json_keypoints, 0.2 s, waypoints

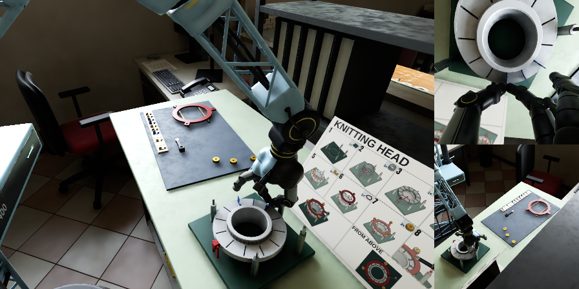R 760 -63 98, 3 15 -99, -52 85 11, 0, tips 0 -11 175, 30 94 176, 0 8 178, -30 94 176. Base. Camera 476 -516 632, 23 79 -57, 96 -28 0
{"arm": {"points": [756.3, -80.4, 216.9, 764.9, -71.2, 97.2, 754.6, -54.2, 99.4], "thumb": [0.0, -11.4, 175.5], "index": [30.3, 94.5, 176.2], "middle": [0.0, 7.7, 177.7], "ring": [-30.3, 94.5, 176.3]}, "base": [0.0, 0.0, 0.000]}

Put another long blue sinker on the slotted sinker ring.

{"arm": {"points": [756.4, -80.4, 214.8, 765.0, -71.2, 95.0, 754.7, -54.2, 97.3], "thumb": [0.0, -0.6, 170.6], "index": [30.3, 95.5, 176.1], "middle": [0.0, -10.9, 168.2], "ring": [-30.3, 94.8, 175.6]}}
